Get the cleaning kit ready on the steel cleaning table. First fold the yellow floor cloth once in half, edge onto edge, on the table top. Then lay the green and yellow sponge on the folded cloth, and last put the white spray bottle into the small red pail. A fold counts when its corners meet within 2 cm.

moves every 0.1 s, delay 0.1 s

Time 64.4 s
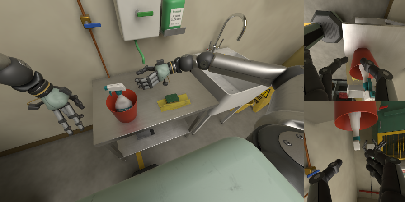C552 R486584352404526488513500401061t500459645i523539647m500539647r477538647e617558313 L420600313525597508469500595029t500524645i523397629m500477647r477398630e366525243

hold
hold
hold
hold
hold
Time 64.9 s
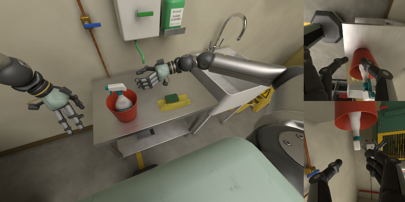C552 R486584352404526488513500401061t500459645i523539647m500539647r477538647e617558313 L420600313525597508468500595029t500524645i523397629m500477647r477398630e366525243

hold
hold
hold
hold
hold
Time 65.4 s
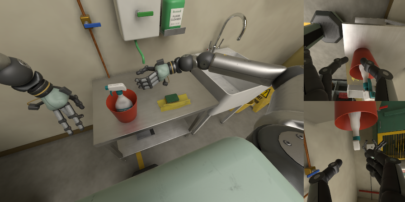C552 R486584352404526488513500401061t500459645i523539647m500539647r477538647e617558313 L420600313525597508468500595029t500524645i523397629m500477647r477398630e366525243

hold
hold
hold
hold
hold
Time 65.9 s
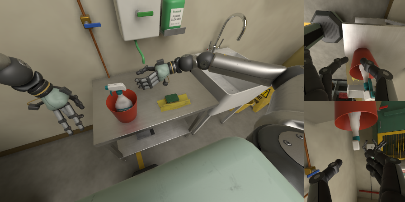C552 R486584352404526488513500401061t500459645i523539647m500539647r477538647e617558313 L420600313525597508468500595029t500524645i523397629m500477647r477398630e366525243

hold
hold
hold
hold
hold
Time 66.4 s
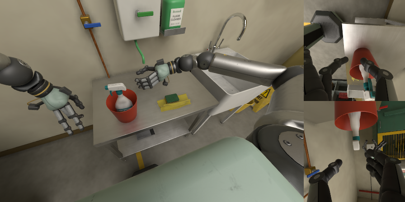C552 R486584352404526488513500401061t500459645i523539647m500539647r477538647e617558313 L420600313525597508469500595029t500524645i523397629m500477647r477398630e366525243

hold
hold
hold
hold
hold
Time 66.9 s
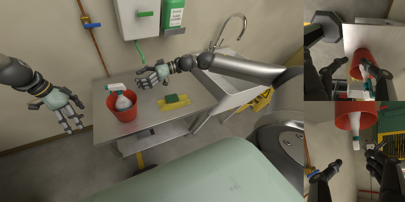C552 R486584352404526488513500401061t500459645i523539647m500539647r477538647e617558313 L420600313525597508469500595029t500524645i523397629m500477647r477398630e366525243

done
